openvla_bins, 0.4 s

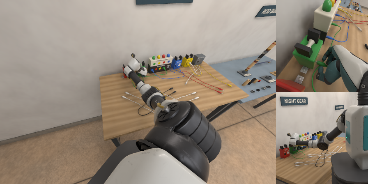R 21 -167 921, -23 33 92, 95 -14 29, 11, tips 17 29 106, 17 66 108, 6 44 75, -10 40 66, -22 39 59. Base. Head -51 49. Camera 627, 1 -65 -76

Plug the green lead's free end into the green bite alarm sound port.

128 128 128 128 128 128 12 128 131 128 129 124 128 128 128 127 128 128 128 128 128 128 128 128 128 128 128
